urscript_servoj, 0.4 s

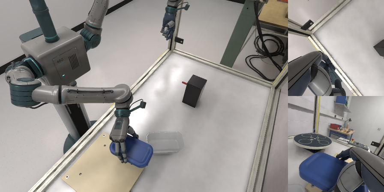R joints 115 18 60 82 29 111 -72, 679 -133 1026, 49 -6 -87, 23 -95 20, 92, tips 19 -3 122, 24 104 119, 6 102 123, -8 28 64, -17 31 57. L joints 169 22 -31 77 39 -109 97, 451 430 1176, 12 -81 -57, 6 -57 82, 10, tips 18 -27 104, 18 -68 105, 6 -36 86, -9 -31 79, -18 -32 70. Torso joints 783. Camera 913 -362 1715, -40 53 -75, 78 62 2
servoj([2.0111, 0.3141, 1.0531, 1.4256, 0.5018, 1.9390, -1.2638]) # right
rq_move(4) # right
set_thumb([0.019, -0.003, 0.122]) # right
set_index([0.024, 0.104, 0.119]) # right
set_middle([0.006, 0.102, 0.123]) # right
set_ring([-0.008, 0.028, 0.064]) # right
set_little([-0.017, 0.031, 0.057]) # right
servoj([2.9539, 0.3817, -0.5461, 1.3454, 0.6784, -1.9004, 1.6957]) # left
rq_move(227) # left
set_thumb([0.018, -0.027, 0.104]) # left
set_index([0.018, -0.068, 0.105]) # left
set_middle([0.006, -0.036, 0.086]) # left
set_ring([-0.009, -0.031, 0.079]) # left
set_little([-0.018, -0.032, 0.070]) # left
set_torso([0.783])

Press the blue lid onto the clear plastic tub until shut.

servoj([2.0024, 0.3018, 1.0554, 1.3984, 0.5054, 1.9312, -1.2719]) # right
rq_move(46) # right
set_thumb([0.019, 0.020, 0.122]) # right
set_index([0.024, 0.094, 0.122]) # right
set_middle([0.005, 0.090, 0.124]) # right
set_ring([-0.008, 0.028, 0.062]) # right
set_little([-0.016, 0.031, 0.057]) # right
servoj([2.9530, 0.3821, -0.5461, 1.3446, 0.6785, -1.9005, 1.6956]) # left
rq_move(226) # left
set_thumb([0.017, -0.027, 0.104]) # left
set_index([0.017, -0.068, 0.105]) # left
set_ring([-0.009, -0.031, 0.078]) # left
set_little([-0.018, -0.032, 0.071]) # left
